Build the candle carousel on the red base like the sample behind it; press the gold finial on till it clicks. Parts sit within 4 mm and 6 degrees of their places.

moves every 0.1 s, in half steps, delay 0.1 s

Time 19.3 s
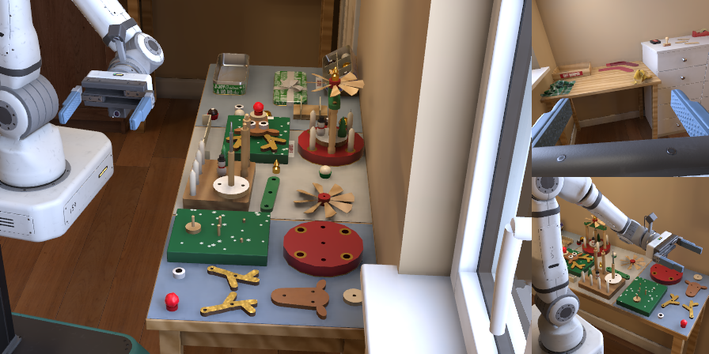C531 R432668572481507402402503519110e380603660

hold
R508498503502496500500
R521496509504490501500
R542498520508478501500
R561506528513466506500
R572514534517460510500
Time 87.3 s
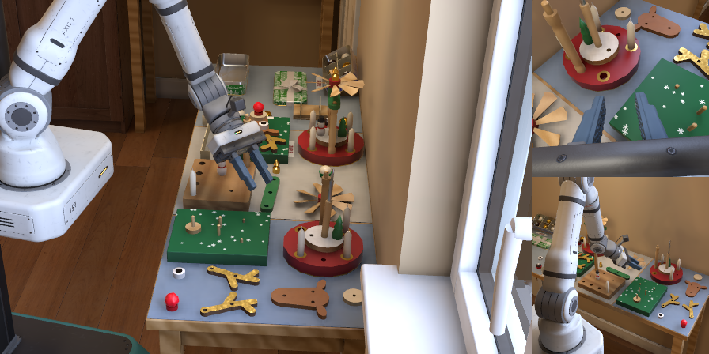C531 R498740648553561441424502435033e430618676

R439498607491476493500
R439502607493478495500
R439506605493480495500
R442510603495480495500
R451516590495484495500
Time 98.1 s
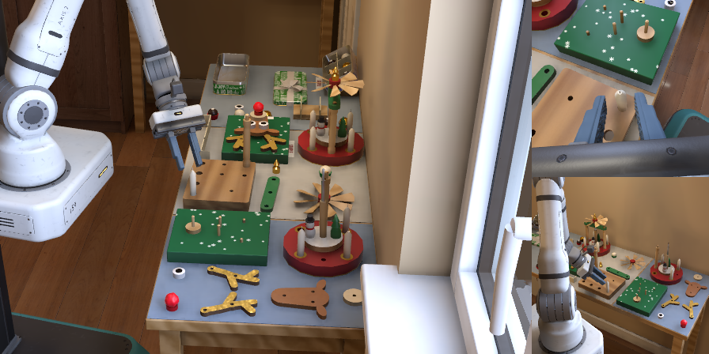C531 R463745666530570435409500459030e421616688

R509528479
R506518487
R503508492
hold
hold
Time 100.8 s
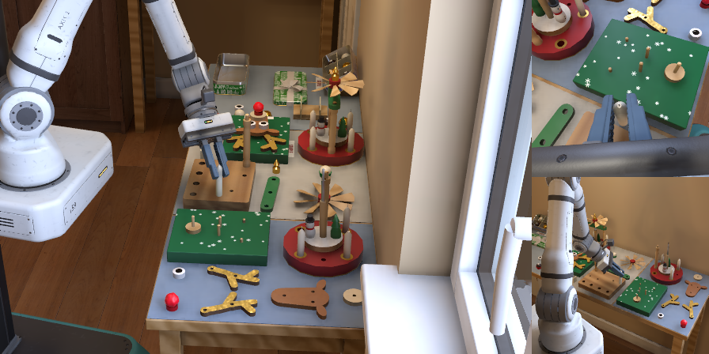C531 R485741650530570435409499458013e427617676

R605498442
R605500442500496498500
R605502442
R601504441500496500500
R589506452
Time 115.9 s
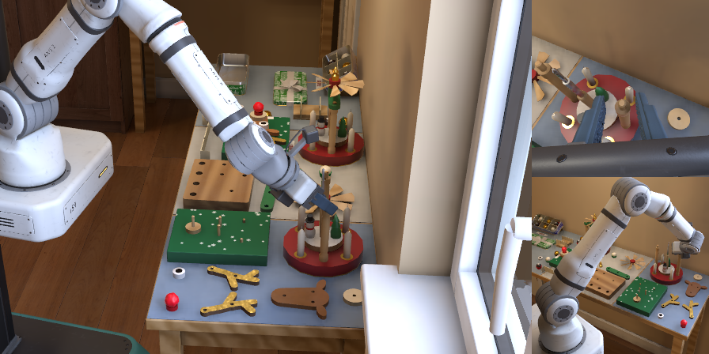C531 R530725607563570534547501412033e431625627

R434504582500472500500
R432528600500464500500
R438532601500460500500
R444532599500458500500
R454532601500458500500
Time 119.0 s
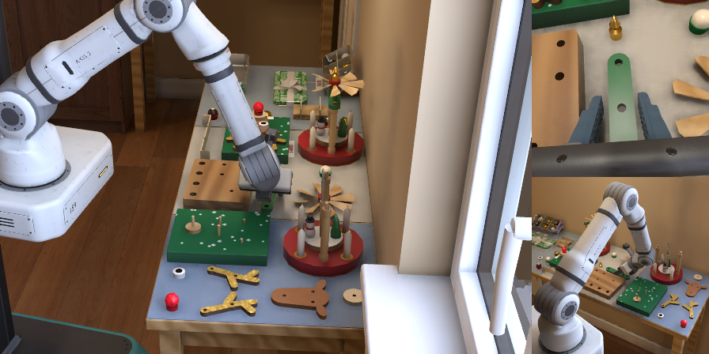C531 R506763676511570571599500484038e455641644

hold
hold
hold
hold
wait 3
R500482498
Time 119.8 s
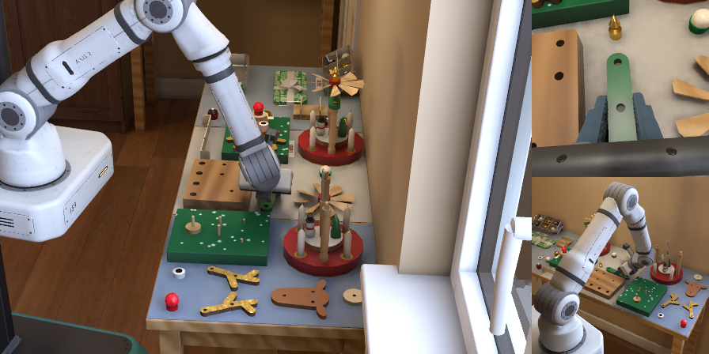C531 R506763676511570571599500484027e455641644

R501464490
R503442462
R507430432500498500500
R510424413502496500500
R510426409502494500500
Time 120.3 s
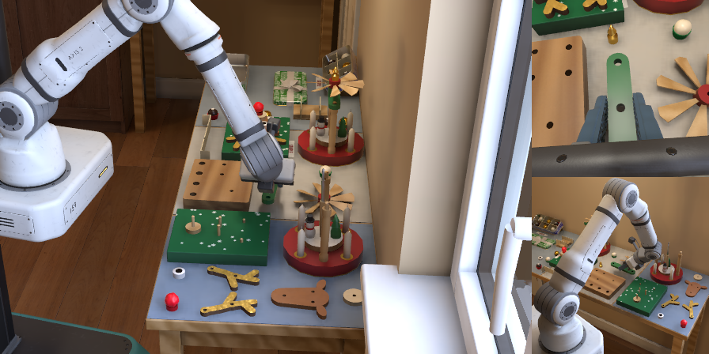C531 R507749665511569571599500485027e448634640

R508430408
R509430406500494500500
R509430406500494500500
R511432407500494500500
R511434407500496502500
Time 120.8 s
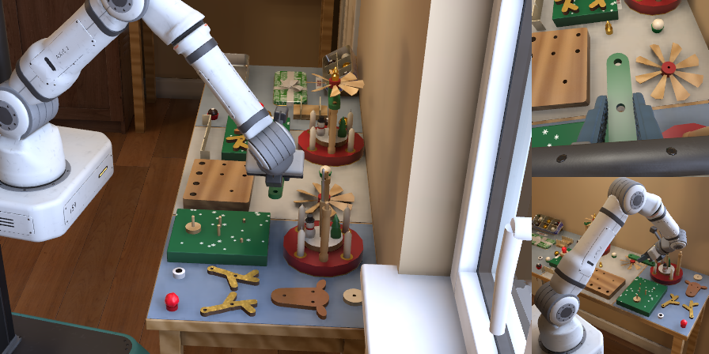C531 R510732641507569572599500490027e442632631

R513432407500496502500
R513432407502496500500
R514434409502496500500
R515442421500496500500
R515452435
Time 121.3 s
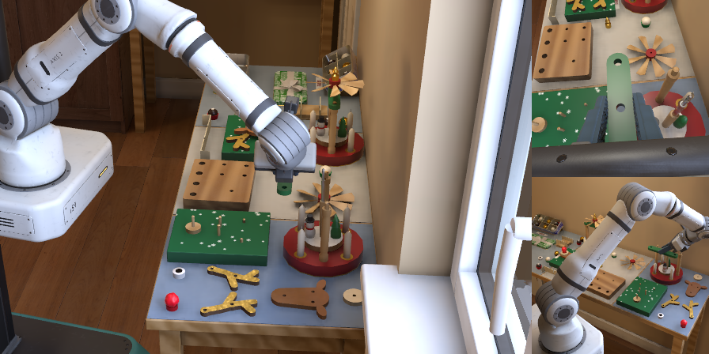C531 R512717620504569573600501493027e440634623

R512466457500498500500
R512478471
R510490487
R507494495
hold
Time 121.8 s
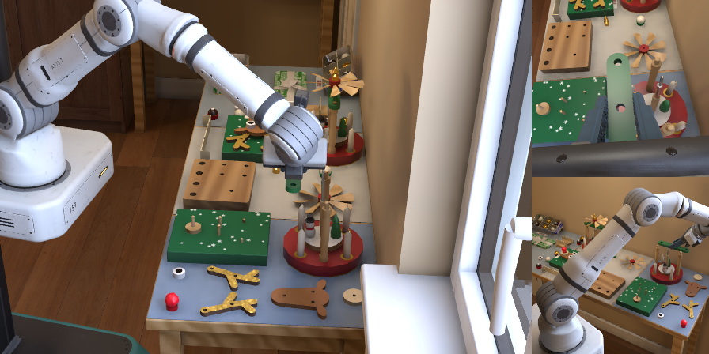C531 R515710612503569573600502494027e441638619

hold
hold
R516502514
R537504527
R553506540
R557506542498500500500
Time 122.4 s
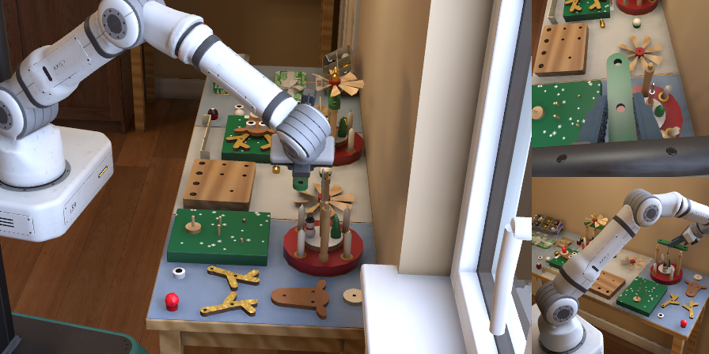C531 R520711615503569572600502494027e443639619

R547504537
R539504527
R522506515
R511510508
R504518503
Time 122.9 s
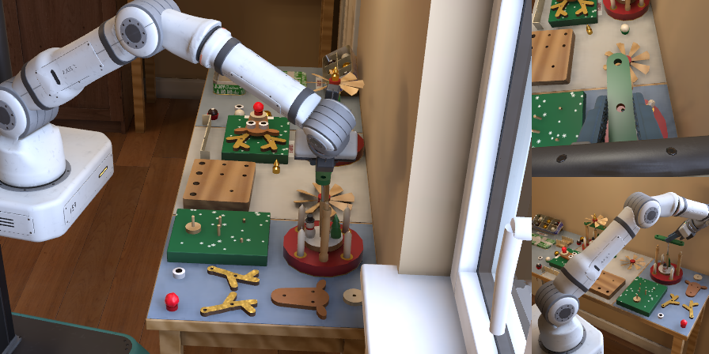C531 R530713622503569572600501494027e450645622

R502526500
R500528500500500502500
R500520500
R500510500
R500504500
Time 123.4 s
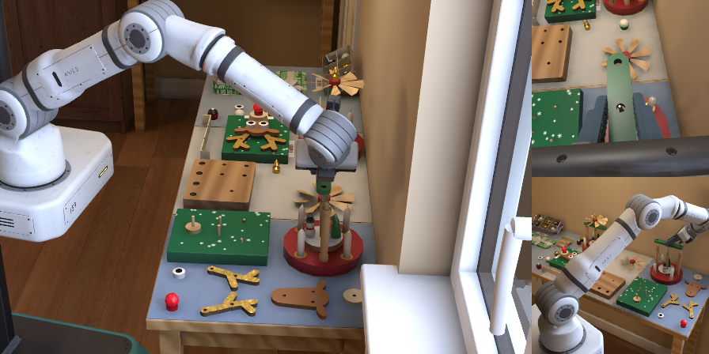C531 R530718622503570572600502494027e452647622

hold
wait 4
R500504500
R500508500
R500510500
R500508500
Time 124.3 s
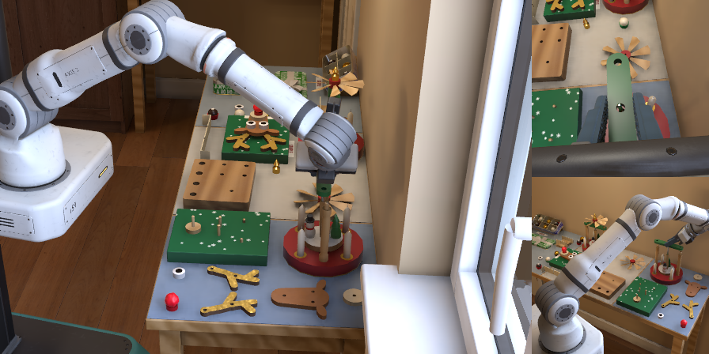C531 R530719622503570572600502494027e452647622

R498508500
R500510500
R502510498
R506508497
R508508497
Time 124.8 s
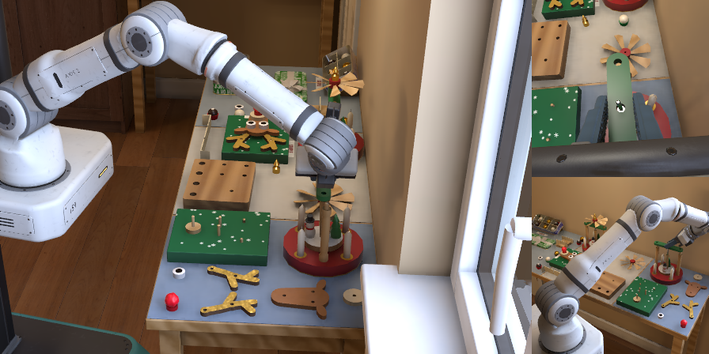C531 R531722622503570572600502494027e452648621

R508508497
R506508499
R502510498
R500512500
R500512500
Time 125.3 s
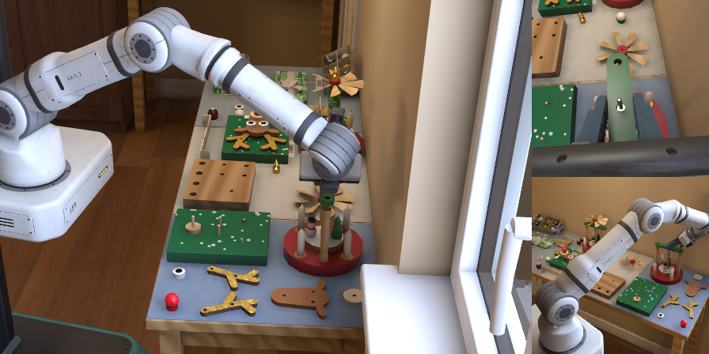C531 R532724621503570572600502494027e454651621

R500512500
R498512500
R498510500
R500506500
hold
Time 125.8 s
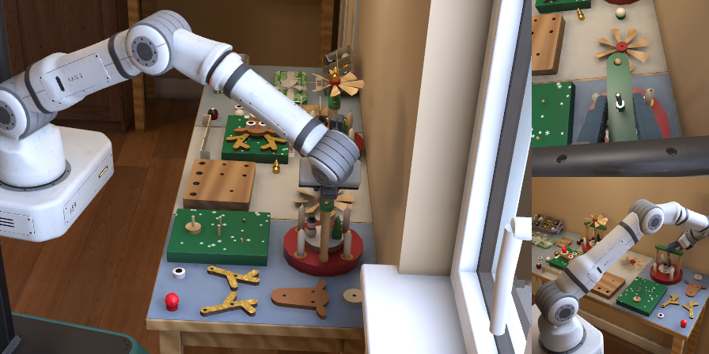C531 R532727621503570572600502494027e454652620

hold
R500500500500500500500
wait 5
R498500502500500500517
hold
hold
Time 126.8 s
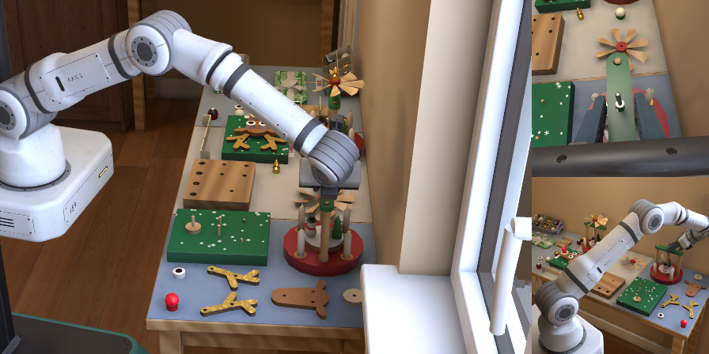C531 R532727621503570572600502494035e454652620

hold
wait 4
R498490484
R498476467500502500500
R497450465500506500500
R496432485500514498500
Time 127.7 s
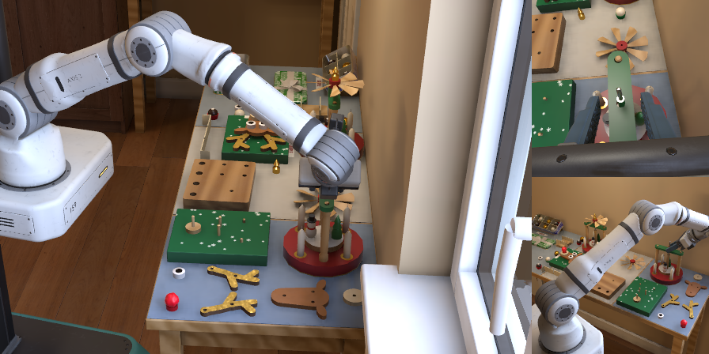C531 R532725618503570572600502494044e454652619

R495442538502522498500
R495470584502530498500
R499498613502536498500
R499512613502540498500
R500524605502542498500
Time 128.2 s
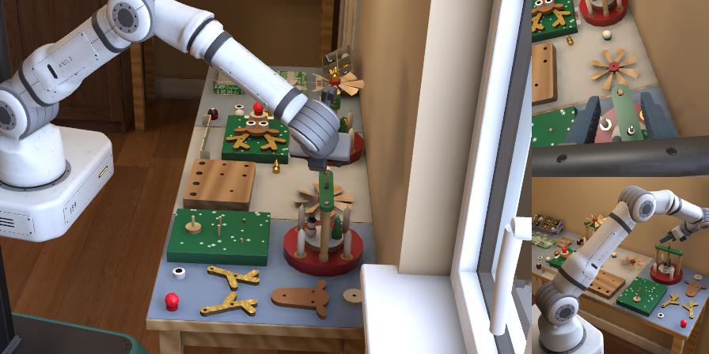C531 R531716633522568570595501470044e443633630

R501534599503542496500
R501544593503542496500
R503554585502542498500
R506568575502542498500
R507578568502540498500
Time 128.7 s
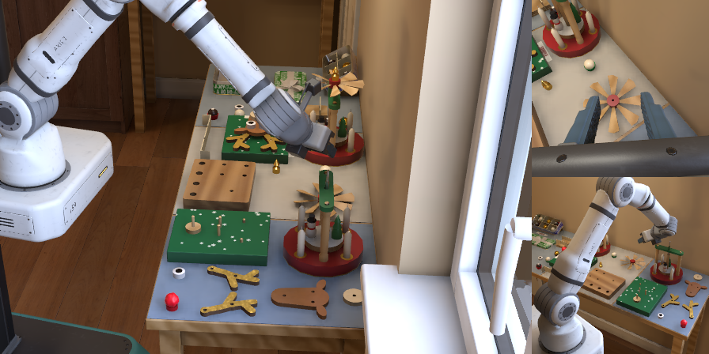C531 R532725654544566560581500441044e439626641

R507590553502536498500
R509592540502532498500
R509586523502526498500
R508572513502520498500
R507552505500514498500
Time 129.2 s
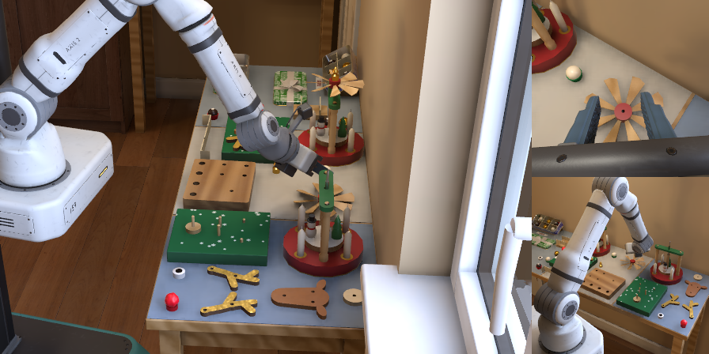C531 R534746667561565545560500420044e447631649

R504536503500508498500
R502520502500504500500
R502510502
R502504500500502500500
R500500500
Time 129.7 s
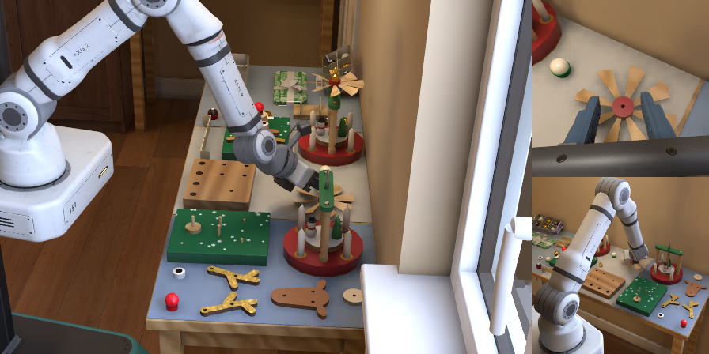C531 R535755668564565541554500416044e452636650

hold
hold
hold
R506512503
R511524506500502500500
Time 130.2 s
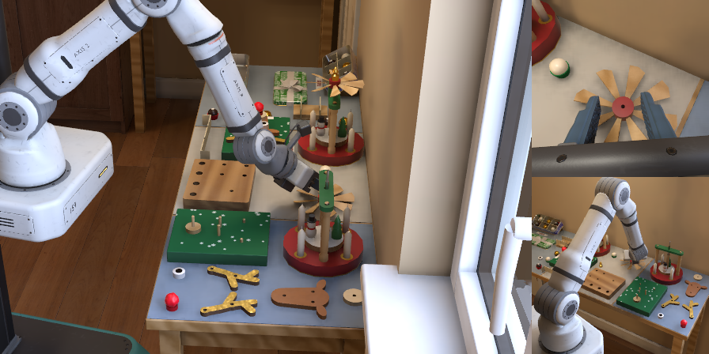C531 R535755668565564541553500415044e452636651

R511528506
R510522503
R504514503
hold
hold
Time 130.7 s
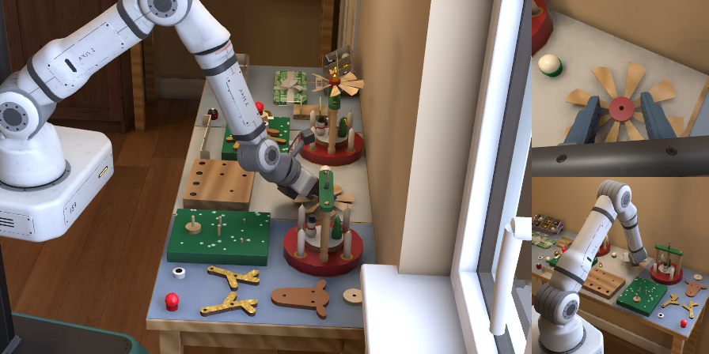C531 R537761669565564540553500415044e456640651

hold
R500500500500500500475
hold
hold
hold
hold
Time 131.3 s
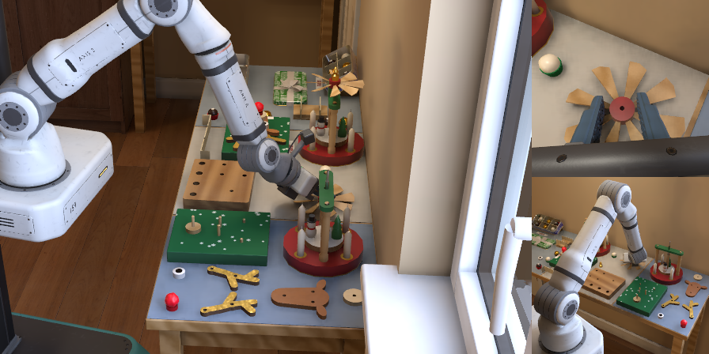C531 R537760669565564540553500415031e456640651

hold
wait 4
R500482498
R500460498
R499424496500502500500
R499396494500504500500
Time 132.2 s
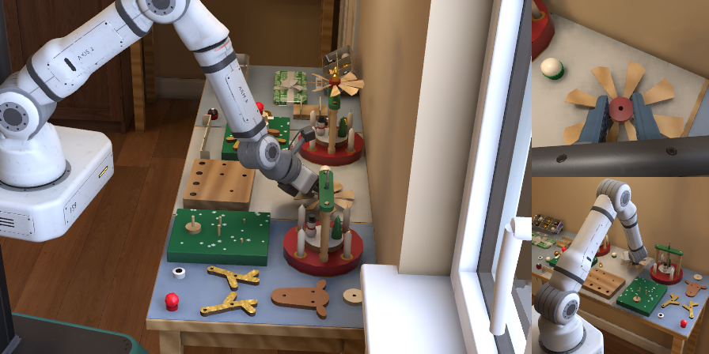C531 R537757669565564540553500415025e454638651

R500378488500506500500
R496378481500508500500
R496382471500508500500
R493384461500510500500
R491392444500510500500
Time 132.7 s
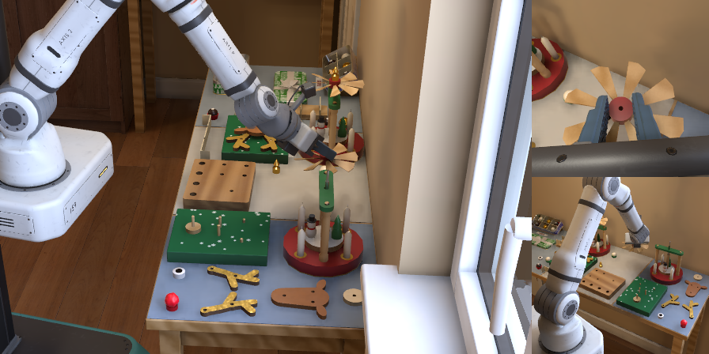C531 R537727664567564536547500412025e433619652

R489404430500510500500
R486424411500510500500
R484444397500510500500
R479470386500510500500
R480488380500508500500
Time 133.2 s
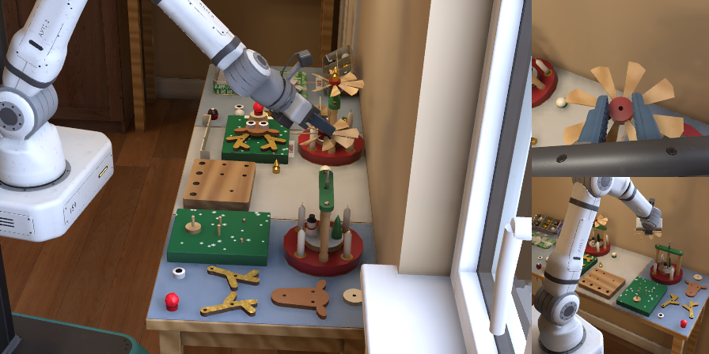C531 R533707643570564530540500408025e420613647

R480500378498508500500
R482504380498508500500
R482506397
R487504416500504500500
R492504442500504500500
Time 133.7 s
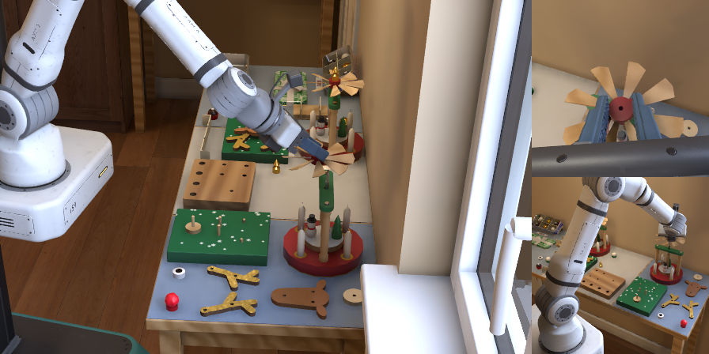C531 R528707617572564526535499406025e420615638

R497504463
R498504482
R501504490
hold
hold
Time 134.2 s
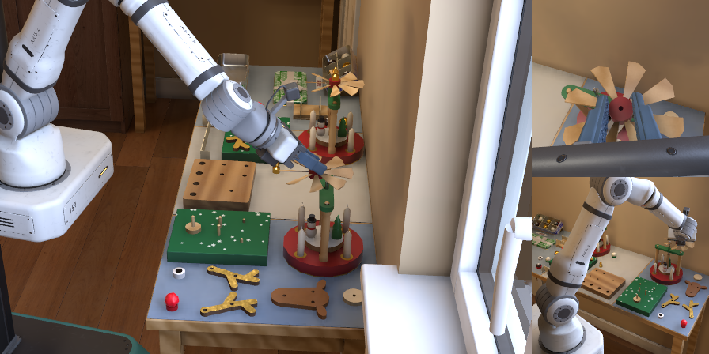C531 R527708608572564525533499406025e421617634

hold
R508500515
R518504533
R524506548
R526508550
R523506541
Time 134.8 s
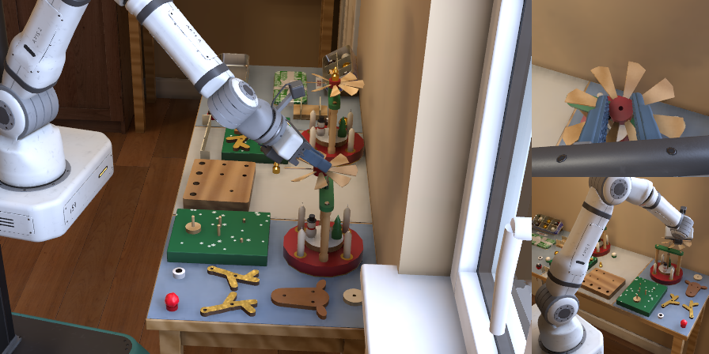C531 R530709613572565525533499406025e422617636

R518504533
R509504519
R505504511
hold
hold
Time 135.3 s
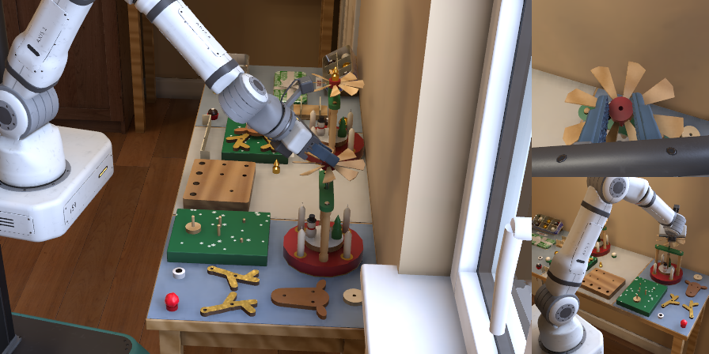C531 R534710620572564525533499406025e425617639

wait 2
R500500500
R500502500500502498500
R498506500
R498508500
R500508500
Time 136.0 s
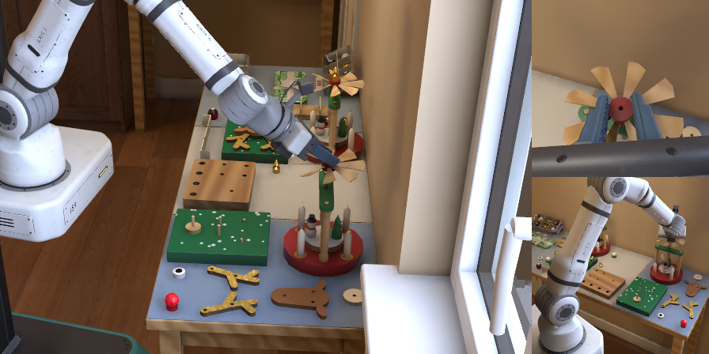C531 R534711620573564524532499405025e425617639

R500508500
R500510500
R500512500
R500514500
R500512500
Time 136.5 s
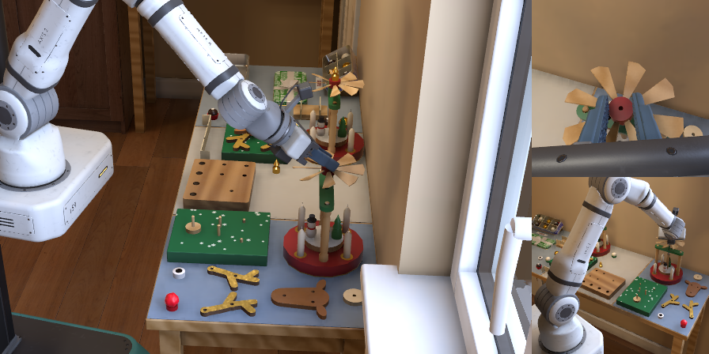C531 R534714620573564524532499405025e426618638

R500512500
R500512500
R500512500
R498510500
R498510500
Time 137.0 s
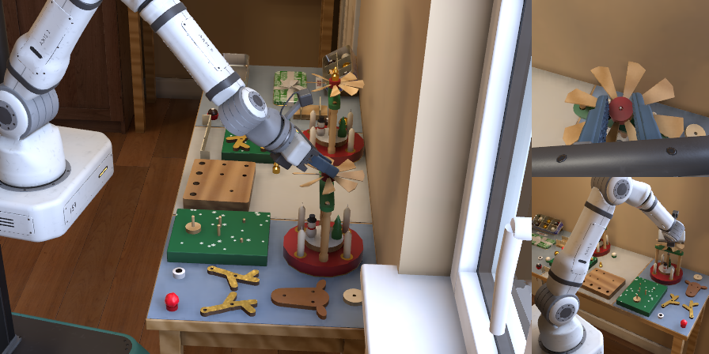C531 R534717620573564524532499405025e428619637

R500508500
hold
R500502500
R500502500500500502500
hold
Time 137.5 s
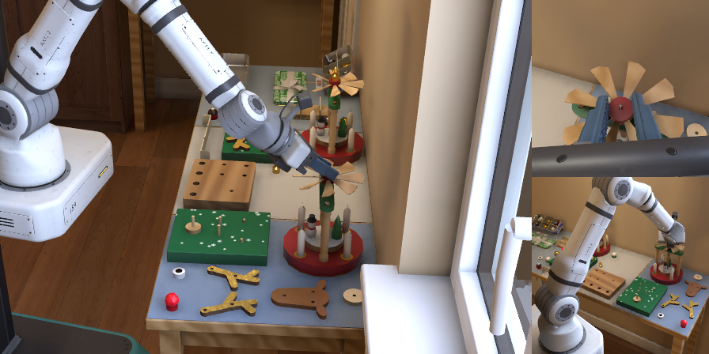C531 R534718620573564524532499405025e428620637

hold
R500502500500500500513
hold
hold
hold
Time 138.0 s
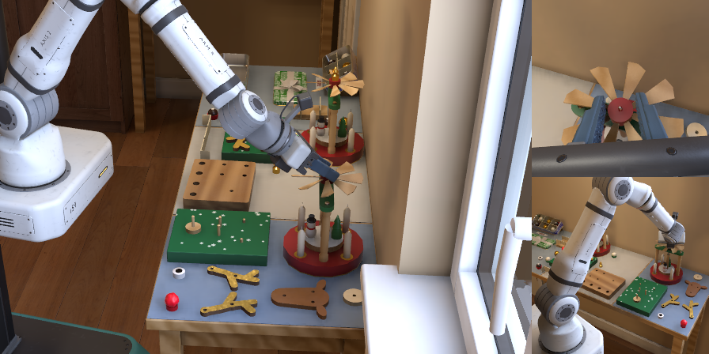C531 R534718620573564524532499405038e428620637

hold
hold
hold
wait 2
R494482499
R486466502500498500500
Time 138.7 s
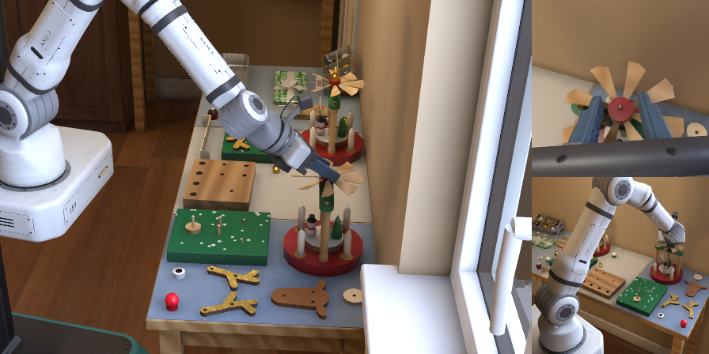C531 R534718620573564524532499405038e428619637

R476454525500492500500
R470462556500484500495
R468486590500472500500
R465512608500466500500
R469530611500460500500
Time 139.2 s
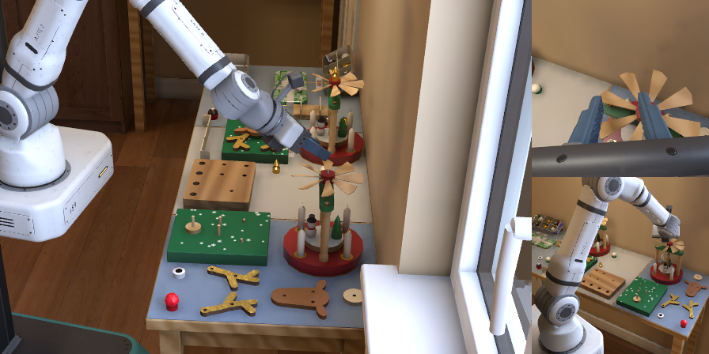C531 R528710630570564531542499409037e421615642

R471534607500458500500
R472536601502458502500
R473536597502458502500
R473536593500458500500
R474538589500458500500
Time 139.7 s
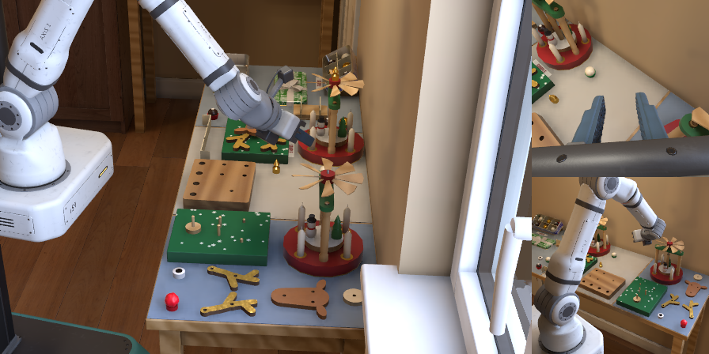C531 R521719659553564556573500431033e427617646

R474540589500458500500
R474542587500458500500
R474546589500458500500
R474550589502460502500
R473562591502460502500
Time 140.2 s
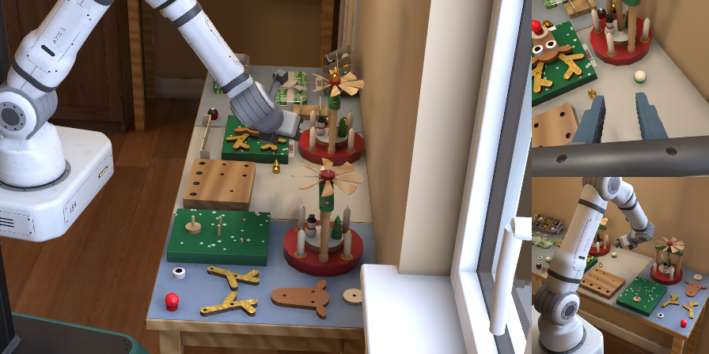C531 R514730681530564570592499462033e438623651

R474568587500462500500
R478568572500468500500
R485560552500476500500
R492548529500486500500
R496536516500492500500
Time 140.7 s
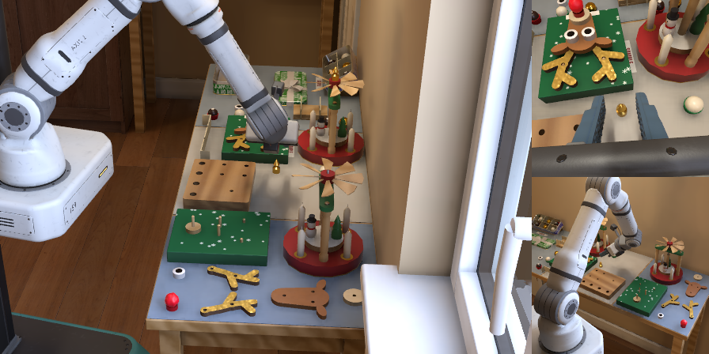C531 R510744698510564576599500487033e449632657

R497520508
R499510504500498500500
hold
hold
hold
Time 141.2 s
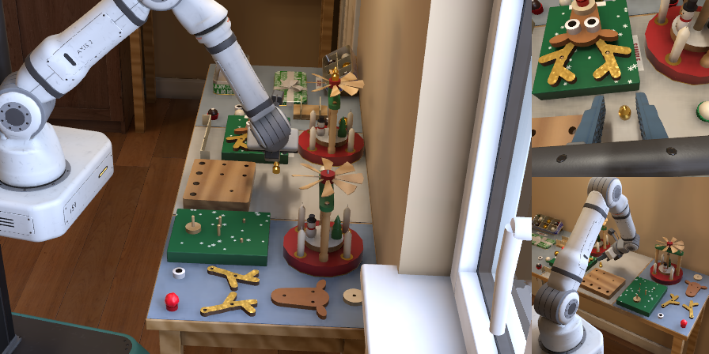C531 R509750700507564576600500491033e452636658

R502514500
R504530501
R505542507
R503538510
R500530512
R501520508
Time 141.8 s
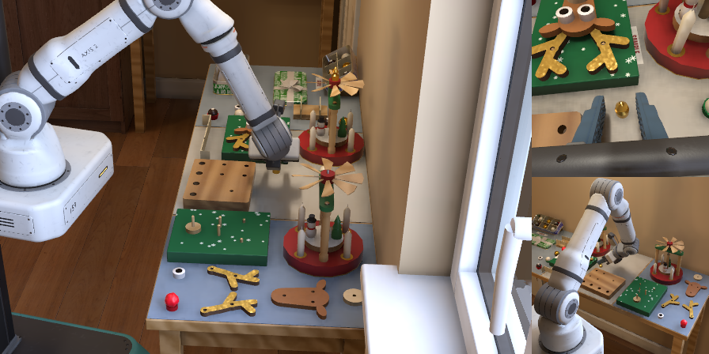C531 R510757701507564576600500491033e456640659

R499512504
hold
R500500500
R500500500500500500467
hold
hold
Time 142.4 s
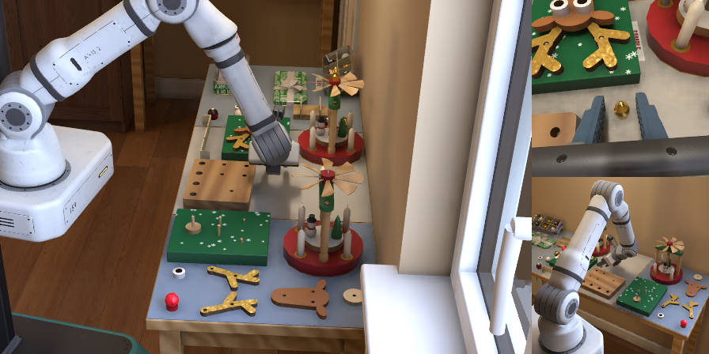C531 R510760703507564576600500491033e458642659

hold
hold
hold
hold
hold
R500484500
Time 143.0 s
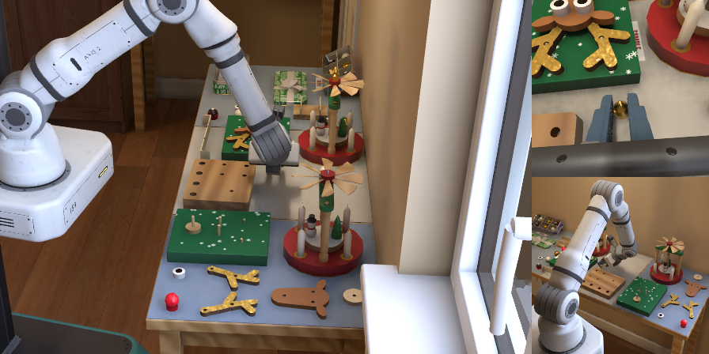C531 R510760703507564576600500491015e458642659

R503464496500502500500
R507434481500508498500
R511414461500514500500
R516408440502520500500
R522416426502522500500
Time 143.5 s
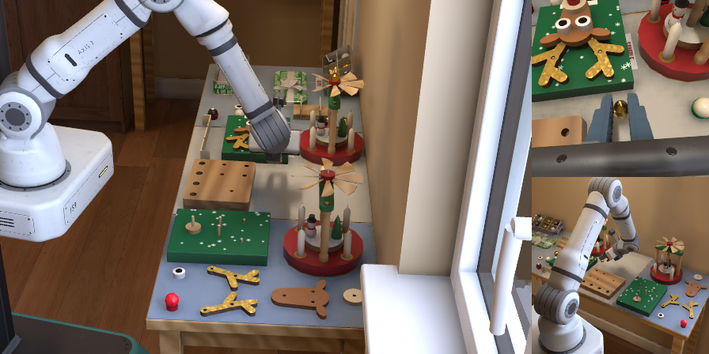C531 R512746697512564576599500484015e449632656

R525428417500526500500
R528432411500528500500
R529436409500530500500
R529440405500532500500
R529446403500532500500
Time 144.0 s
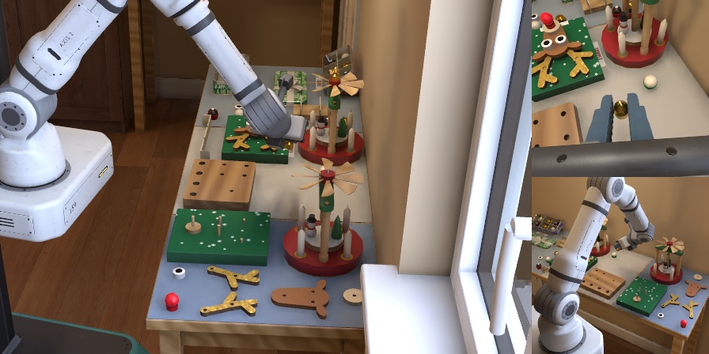C531 R517730678528564572593500464015e439624649

R530446401500532500500
R530448399500532500500
R530450399500532500500
R528452399500532500500
R530454397500530500500
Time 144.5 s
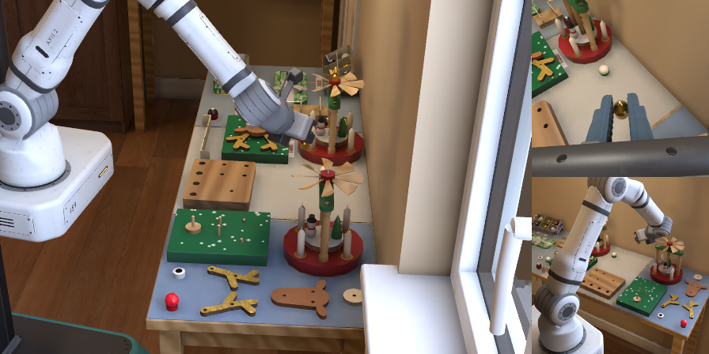C531 R524717654546564562580501440015e431620642

R528458397500528500500
R528462397500526500500
R525472406500520500500
R521486422500514500500
R515502448500510500500
